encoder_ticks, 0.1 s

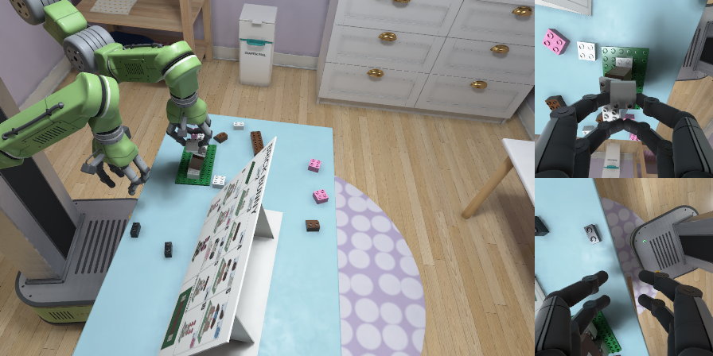R joints -10 -39 37 118 111 159 -35, 274 -159 811, 0 0 -100, -91 41 0, 38, tips 18 -27 147, 18 27 146, -18 27 147, -18 -27 147. L joints -38 4 44 63 96 163 134, 429 -33 840, 2 20 -98, -100 9 0, 25, tips 18 19 146, 18 -22 146, -18 -5 142, -18 6 142. Torso joints 669. Base. Camera 529 -751 1498, 10 65 -75, 99 -7 7
1932,1606,2466,3390,3308,3856,1652,38,18,-27,147,18,27,146,-18,27,147,-18,-27,147,1618,2095,2543,2770,3139,3904,3577,25,18,19,146,18,-22,146,-18,-5,142,-18,6,142,669,0,0,2048

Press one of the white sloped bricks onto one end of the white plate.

1932,1606,2467,3389,3308,3856,1652,39,18,-28,147,18,28,147,-18,28,147,-18,-28,147,1621,2091,2539,2777,3148,3899,3569,10,18,0,138,19,6,134,-18,7,136,-18,-7,135,668,0,0,2048
